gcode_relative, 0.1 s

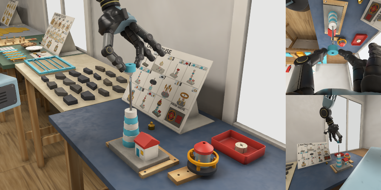R 467 -269 312, -11 -46 -88, 95 -30 4, 32, tips 0 -31 176, 30 111 168, 0 25 178, -30 111 168. Camera -281 -840 576, 76 53 -37, 57 -82 0

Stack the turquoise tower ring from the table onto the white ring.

G91 G1 X0.2 Y-0.4 Z-2.5 A0.0 B0.0 C0.0 S17.6
